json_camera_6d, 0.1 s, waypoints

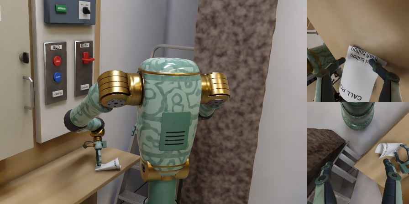R -40 134 1329, -6 96 26, -96 2 -29, 83, tips 0 -50 96, 0 49 97. L -235 269 1349, 9 97 -21, -30 23 93, 40, tips 0 24 96, 0 -26 97. Camera 1445, 6 -96 -26
{"right": {"position": [-0.040, 0.134, 1.329], "rotation": [0.287, 0.264, -0.921, -0.956, 0.018, -0.293], "gripper": 0.083, "thumb": [0.000, -0.050, 0.096], "index": [0.000, 0.049, 0.097]}, "left": {"position": [-0.235, 0.269, 1.349], "rotation": [-0.950, 0.025, -0.310, -0.296, 0.231, 0.927], "gripper": 0.040, "thumb": [0.000, 0.024, 0.096], "index": [0.000, -0.026, 0.097]}}

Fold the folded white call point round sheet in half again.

{"right": {"position": [-0.041, 0.134, 1.329], "rotation": [0.287, 0.265, -0.921, -0.956, 0.018, -0.293], "gripper": 0.083, "thumb": [0.000, -0.049, 0.096], "index": [0.000, 0.049, 0.097]}, "left": {"position": [-0.235, 0.272, 1.349], "rotation": [-0.957, 0.020, -0.288, -0.280, 0.183, 0.943], "gripper": 0.034, "thumb": [0.000, 0.022, 0.095], "index": [0.000, -0.020, 0.096]}}
